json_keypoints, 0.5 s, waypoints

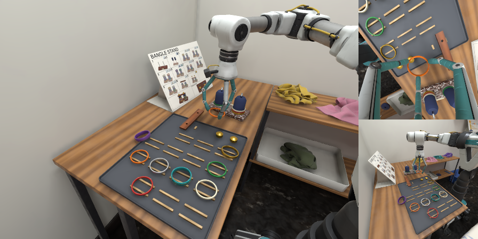R 450 -208 115, 3 0 -100, 54 -84 2, 60, tips 0 -37 199, 32 19 199, -29 17 199. Camera 270 389 485, 42 -71 -56, -85 -52 1
{"arm": {"points": [445.8, -208.0, 234.8, 428.4, -174.4, 114.2, 471.0, -241.5, 115.6], "thumb": [0.0, -37.2, 198.9], "index": [32.5, 18.6, 199.2], "middle": [-29.4, 17.0, 198.9]}}

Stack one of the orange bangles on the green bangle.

{"arm": {"points": [508.5, -418.9, 259.5, 491.3, -392.3, 139.4, 526.0, -446.7, 139.7], "thumb": [0.0, -27.5, 197.1], "index": [20.1, 8.2, 196.2], "middle": [-20.1, 12.0, 196.6]}}
